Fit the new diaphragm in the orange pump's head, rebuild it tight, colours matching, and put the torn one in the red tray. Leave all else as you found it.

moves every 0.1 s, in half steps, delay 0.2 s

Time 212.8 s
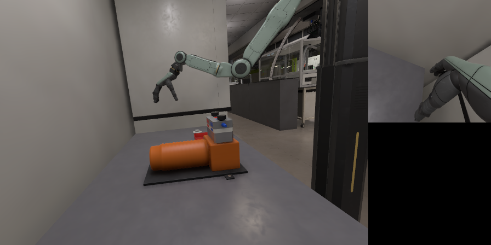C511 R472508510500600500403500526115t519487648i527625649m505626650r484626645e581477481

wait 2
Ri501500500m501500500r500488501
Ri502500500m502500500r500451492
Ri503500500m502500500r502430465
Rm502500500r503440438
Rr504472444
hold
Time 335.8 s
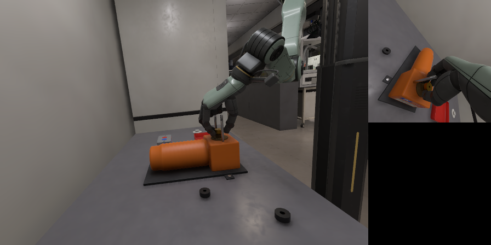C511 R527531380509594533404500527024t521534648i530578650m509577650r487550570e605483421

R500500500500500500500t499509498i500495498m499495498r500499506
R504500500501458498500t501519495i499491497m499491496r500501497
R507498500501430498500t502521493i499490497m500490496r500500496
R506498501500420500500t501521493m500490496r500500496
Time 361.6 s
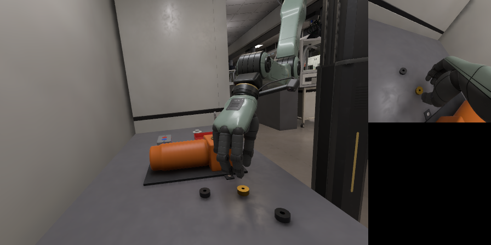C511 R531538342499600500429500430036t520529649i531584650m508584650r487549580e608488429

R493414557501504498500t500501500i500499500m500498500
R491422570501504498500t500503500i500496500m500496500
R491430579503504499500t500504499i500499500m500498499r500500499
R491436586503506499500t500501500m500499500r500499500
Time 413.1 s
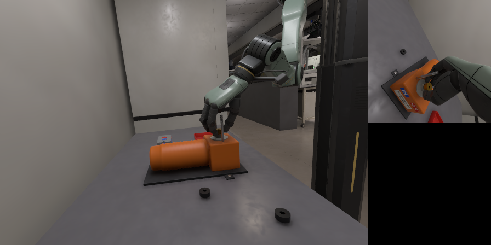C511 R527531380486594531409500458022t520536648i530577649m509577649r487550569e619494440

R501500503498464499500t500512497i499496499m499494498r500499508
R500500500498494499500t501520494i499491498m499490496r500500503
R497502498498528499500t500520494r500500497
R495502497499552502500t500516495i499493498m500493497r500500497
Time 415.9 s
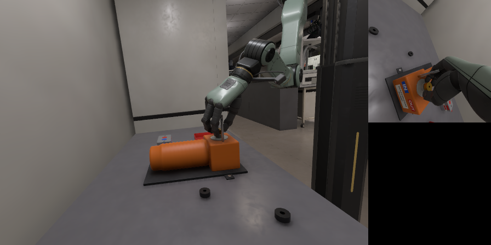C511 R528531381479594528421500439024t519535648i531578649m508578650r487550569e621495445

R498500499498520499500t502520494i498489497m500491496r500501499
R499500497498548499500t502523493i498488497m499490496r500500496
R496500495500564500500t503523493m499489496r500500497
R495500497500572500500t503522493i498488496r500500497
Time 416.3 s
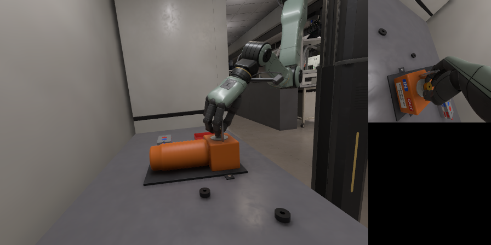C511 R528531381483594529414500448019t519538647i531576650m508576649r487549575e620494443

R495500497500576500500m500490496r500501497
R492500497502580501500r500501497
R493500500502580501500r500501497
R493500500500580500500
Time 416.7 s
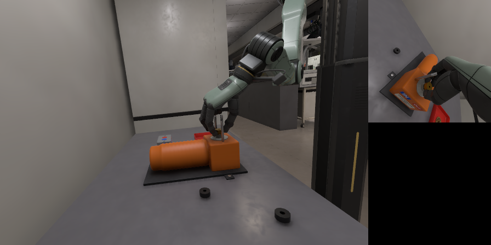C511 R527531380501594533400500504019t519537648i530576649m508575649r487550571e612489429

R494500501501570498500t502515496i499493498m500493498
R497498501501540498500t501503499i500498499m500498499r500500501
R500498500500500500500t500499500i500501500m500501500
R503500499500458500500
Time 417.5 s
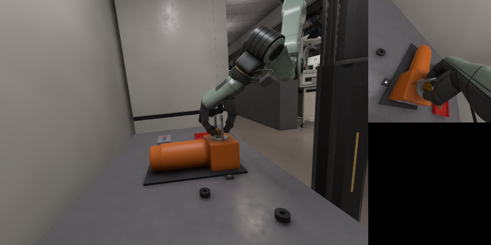C511 R527531380503594534400500507023t519535648i531578650m508577649r487550570e611488428

R505502503499422502500
R505500503500428500500
R505500503498434499500t501500500i500501500m500501500r500499503
R502500504497452501500t501505499i500499500m500498500r500498509
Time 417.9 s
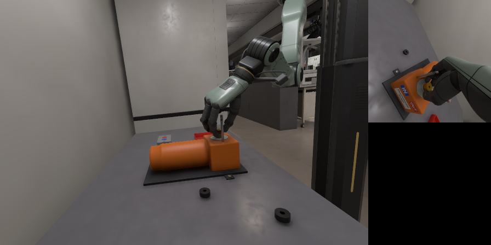C511 R528531380483594530413500451023t519535648i531578650m508577649r487550570e620494442

Rt502514497i499494499m500494498r500499506
R498502499500516500500t502523493i499489497m500489496r500501500
R498502496500546500500t502523493i499488497r500500496
R497500498498562499500t502524492m500489496r500500497
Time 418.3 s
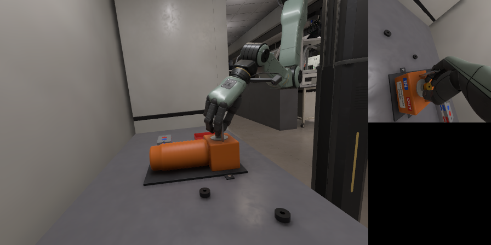C511 R528531381479594527422500438020t520537648i530576649m508576649r487549577e621495445

R495500497498570499500r500500497
R493502496500576500500t503523492i498489497m499489496r500501497
R495502497502580501500r500501497
R494500499502582501500i498490497r500501497
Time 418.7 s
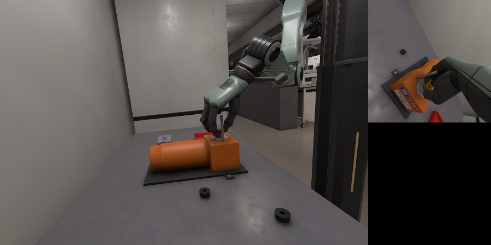C511 R527531380495594533401500484019t519538648i531575649m508576649r487549572e615491434

R493500500501582498500
R493500500501576498500t503517495i498492498m500492497
R494500501503548499500t501506498i500497499m500497499r500500501
R499500502502510501500t500499500i501500500m500501500
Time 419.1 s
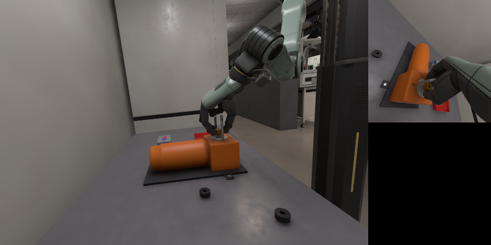C511 R527531380514594530410500543019t519538648i531576650m508576649r487550569e603481419

R503500499500466500500i500501500
R506500499498434499500i500502500m500501500
R508500503500422500500t500501500m500501500
R507500504500420500500
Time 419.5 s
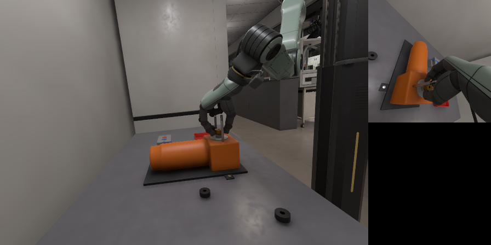C511 R527531380509594532403500525023t519536648i531577650m508578650r487550570e607485423

R505502503500422500500
R505502503500424500500
R505500503497428501500t500501499
R502500504497432501500m500499500
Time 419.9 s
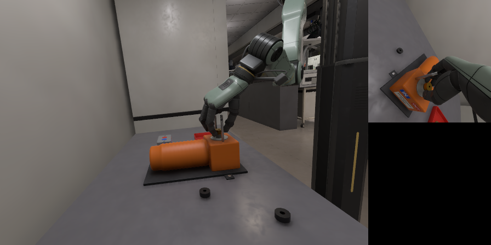C511 R528531380489594533406501466024t519536648i531578650m508579650r487550570e618493438

R502500504499446502500t500499500i500498500m501498500r500498510
R501500503500472500500t500498500i500496500m501496500
R498502499498504499500t501500500i499500500m500499500
R499502497498536499500t501511498i499495499m500496498r500500499
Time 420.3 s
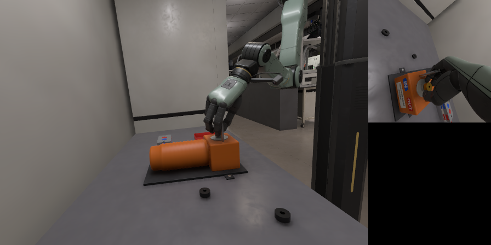C511 R527530381477594526425500434024t519535648i531578650m508577650r487548578e622495446

R498500499500558500500t502521494i498492497m499493496r500500496
R497500498500570500500t503523493i498489497m499489496
R493500496500576500500r500500496
R493498496500578500500t502521493i498488496m500488496r500500497
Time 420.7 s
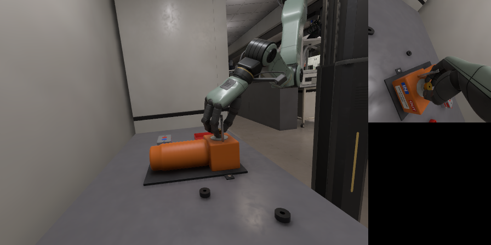C511 R528531381489594532406500467019t519538648i531576649m508576649r487548576e618493439

R494498499500580500500m500489496r500500497
R493500500501580498500r500501497
R493498500503580499500t502520494i499490497m500491496
R494498501503556499500t501509498i500496499m500496499r500500499
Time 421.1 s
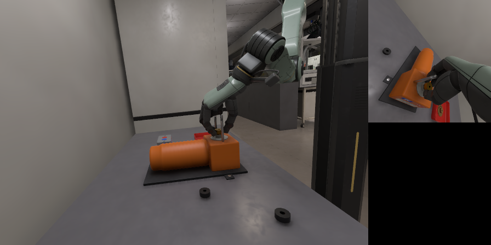C511 R527531380509594532403500526019t519537648i530575649m508575649r487549572e607485424

Rt501500500i500501500m500501500r500499502
R502498501500478500500t501500500
R506500499500442500500t501500500i499502500
R507500500500422500500
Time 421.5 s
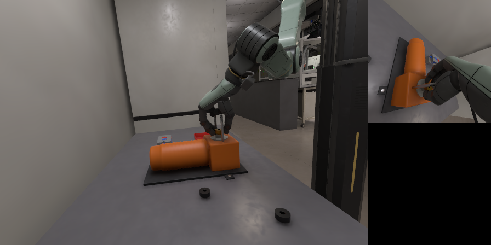C511 R527531380514594531410500543022t519535648i531577649m508577650r487548573e603481419

R508500503500418500500
R506500501498420499500t499501499i500499500
R506500501498424499500
R505500503499428502500
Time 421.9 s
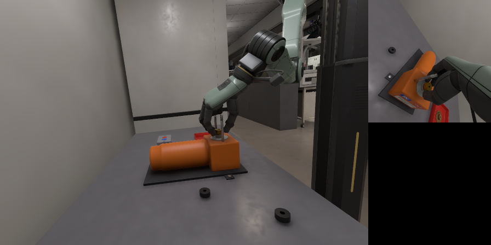C511 R527531380495594534401501484023t519535648i530578649m508577650r487548573e615491434

R504502505499432502500
R504502505498440499500t501502500r500500506
R503500502498464499500t502511498i500495499m500494498r500500504
R500500500498494499500t502520494i499490497m500490496r500501499
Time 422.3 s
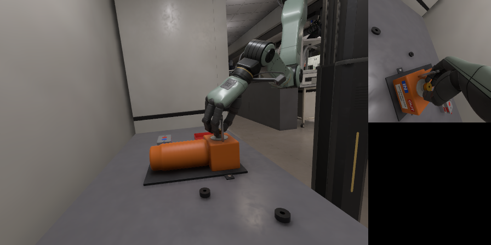C511 R528531381479594527422500437023t519535648i530578650m508577650r487548575e621495445

R499502497500528500500t502522493i499488497m500489496r500500496
R498502496500552500500t502523493m500489496r500500497
R496500495499566502500r500501497
R495500497500574500500r500501497
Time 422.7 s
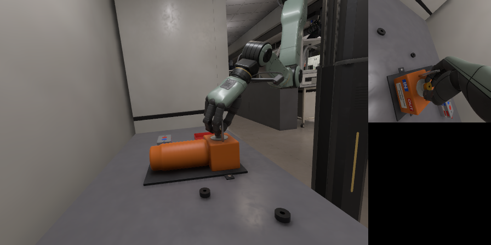C511 R527531381483594529413500450019t519537648i531576649m508575649r487548574e620494442

R495502497500578500500r500501497
R493502496500582500500r500501497
R494502499502584501500
R493502500503582499500
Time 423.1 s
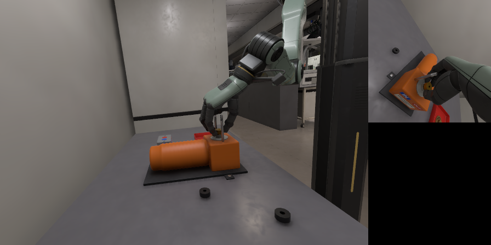C511 R527531380502594533400500506019t519537648i531576649m508575649r487550570e611488429

R494500501501566498500r500501498
R497500501500536500500
hold
hold
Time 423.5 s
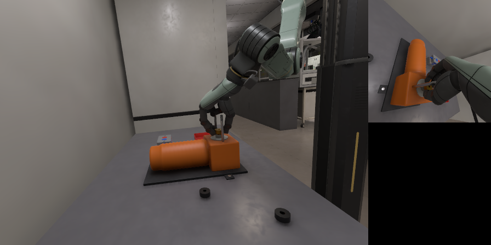C511 R527531380516594529413500549019t518537648i531575649m508575649r486551568e602480418

Rt504518494i499492497m499491496
R500500500500492500500t501507498i499497499m500497499
R503502499500464500500t500499500i499500500m501500500
R506502499500434500500i500501500m500501500
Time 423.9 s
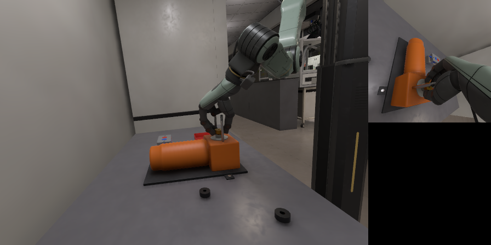C511 R527531380516594530412500548020t519537648i531576649m508576649r486551567e602480418

R507500500500420500500m500501500
R506502501500418500500t500500499i500501500m500501500
R506502501500422500500t499500500
R505500503498426499500
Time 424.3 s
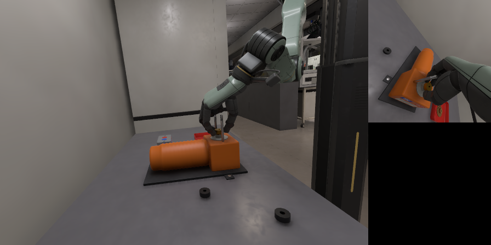C511 R527531380498594534400500494023t518535648i531578650m508578650r486551567e613490431

R505500503497428501500
R504500505499432502500
R502500504499446502500t502499501i500499501r500497513
R501500503498472499500i500496501
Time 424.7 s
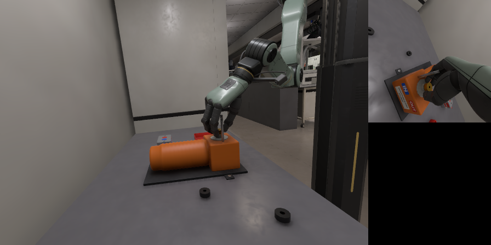C511 R528531381480594528418500443024t518535648i530578650m509578650r486551567e621495444

R500502500498504499500t502502500i500499500m500498500
R498502499500538500500t501512497i499495498m499494498r500501500
R498500499500560500500t502522493i499492496m499490496r500500496
R498498496500568500500t503524492i499489496m499489495
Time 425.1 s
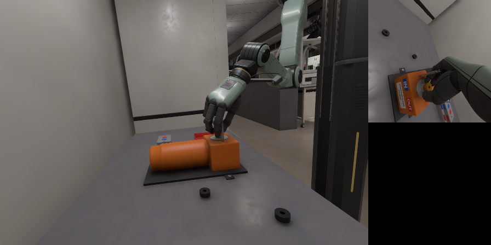C511 R527531381481594528418500443022t519536649i530577650m508577650r487548579e621495444

R493498496500574500500r500500497
R493498496500578500500i498488497m500488496r500500497
R492498497502580501500r500500497
R492498497502582501500r500501497
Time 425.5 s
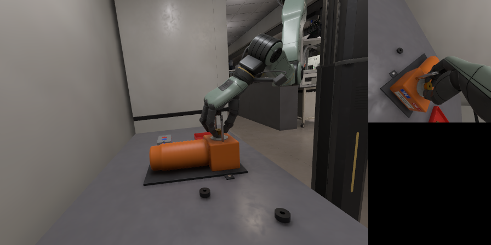C511 R527531380499594533400500495019t519538648i531576649m508575649r487549575e613490431

R493498500500582500500t502521494i499490497m499490496r500501497
R496498500501556498500t501509498i499496499m500495498r500500499
Rt501500500i500501500m500500499r500499502
R500498500500478500500t501500500m500501500
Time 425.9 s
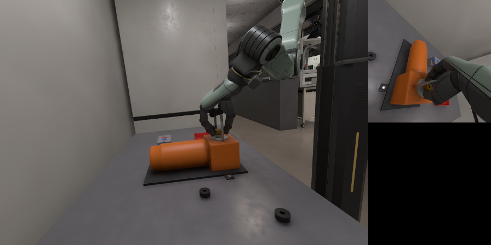C511 R527531380516594530412500548019t519537648i531576650m508575650r487549571e602480418

R506498499500442500500t501500500i500501500
R507498500500424500500t500500499i500501500m500501500
R506500501500418500500
R505502503500420500500
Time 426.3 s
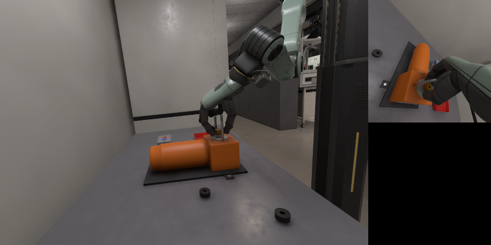C511 R527531380505594534401500515023t520535649i531578650m508578650r487548573e609487426

R507502504497424501500t500501500
R505500503497428501500
R504500505500432500500m500499500
R504500505500440500500t500498500i500499500m500501500r500500506
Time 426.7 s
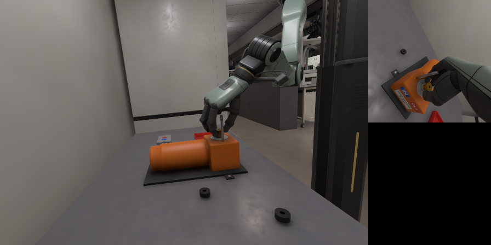C511 R527531380486594531409500458024t519535648i531578650m508578650r487548573e619494440

R502502501498464499500
R500502500498494499500t501508498i499496499m500496498r500500504
R498502499498528499500t502518496i499492498m500491497r500501497
R499502497500554500500t503525493i498489497m499488496r500500496
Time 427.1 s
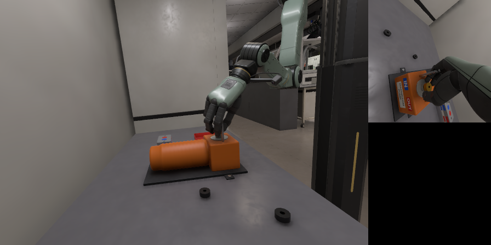C511 R527531381478594526424500435024t519534648i531577650m508578649r487548579e622495446

R498500496500566500500i499489497
R493500496500574500500t503522493i498488497m499488496r500500497
R493500496500578500500i499488496r500500497
R492500497502580501500m500490496r500501497
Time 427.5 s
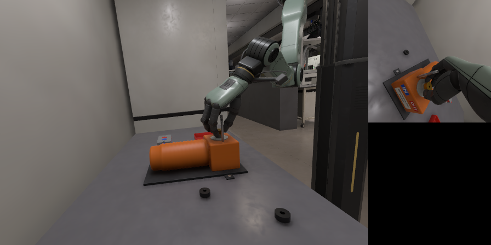C511 R527531380492594532403500476019t519538648i531576650m507575649r487548575e616492436

R493500500502582501500r500501497
R493500500501584498500
R494500501501568498500t502513497i499494499m500494498r500500499
R497500501502532501500t500501500i500499500m500499500r500499501
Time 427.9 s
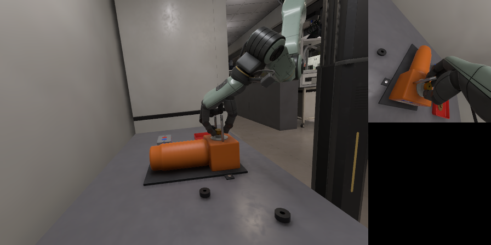C511 R527531380512594531407500536019t519538648i531575649m508575649r487550571e605483421

R500500500500492500500t500499500i500501500m500501500r500499502
R504500500500452500500
R507502500500428500500t501500500i500501500m500501500
R507502500500420500500
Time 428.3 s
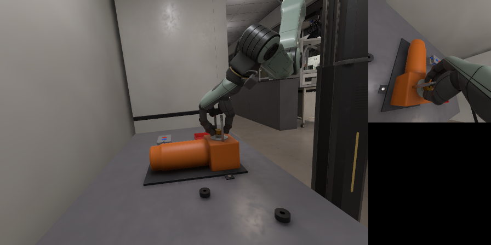C511 R527531380512594532406500534023t519535648i531577649m508577650r487549572e605483421

R506500501500418500500
R505500503500422500500t500501499m500499499
R505500503499426502500
R504500505497430501500
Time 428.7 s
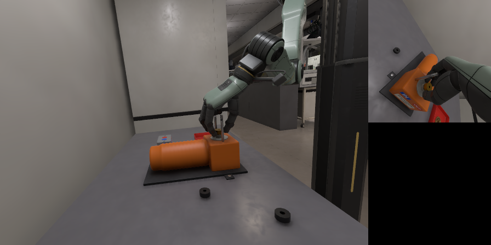C511 R527531380492594533403501474023t519535648i531577650m508578650r487549572e616492436

R504500505498434499500t500499500i499500500m500501500r500500506
R502500504500456500500t500498501i499497501r500500507
Rt500504500i499498500m500498500
R501502498498518499500t501515497i499492498m500493498r500501499
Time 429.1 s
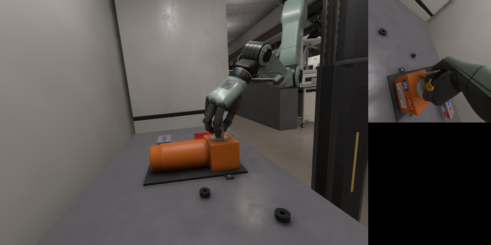C511 R527531381478594526425500434025t519534648i531578650m508578649r487548577e622495446

R499502497498546499500t502524493i498489496m500489496r500500496
R497500498500562500500t503523492i499489496
R495500497500570500500t504524492i498487496m500489496r500500497
R495500497502574501500t504523493r500500497
